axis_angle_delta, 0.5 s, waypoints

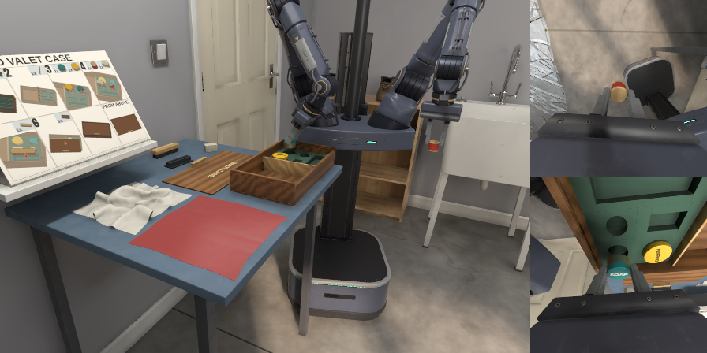R 287 -243 93, -18 -46 -87, 93 -36 0, 42. L 373 216 132, 0 0 -100, -43 -90 0, 30. Base. Camera 1495 -207 451, -92 -10 -39, -11 99 1

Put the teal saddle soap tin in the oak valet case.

right position: 0.0 -0.1 -1.3; rotation: 0.81 -0.39 0.44 0.2; gripper: 3.2
left position: 0.0 0.0 0.0; gripper: 0.0
base: 0.0 0.0 0.0
